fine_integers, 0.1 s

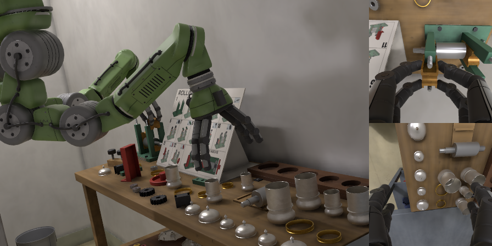R 380 -499 183, 14 -15 -98, 99 1 14, 126, tips 18 -74 147, 18 74 147, -18 74 147, -18 -74 147. L 613 333 158, 23 -1 -97, 2 100 0, 18, tips 19 16 145, 18 -19 146, -18 -18 145, -18 16 145. Base. Camera -195 -1342 430, 49 86 -16, 84 -51 -17
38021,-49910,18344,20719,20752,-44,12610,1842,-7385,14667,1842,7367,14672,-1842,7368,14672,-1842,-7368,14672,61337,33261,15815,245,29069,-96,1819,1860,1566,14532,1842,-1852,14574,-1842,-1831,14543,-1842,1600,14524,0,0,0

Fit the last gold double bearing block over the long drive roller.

38041,-49900,18341,20723,20757,-39,12610,1842,-7381,14668,1842,7362,14674,-1842,7362,14675,-1842,-7362,14675,61332,33245,13269,251,29053,-92,322,1852,-1631,12633,1842,2802,11429,-1842,2700,11495,-1842,-2790,11534,-3,10,3
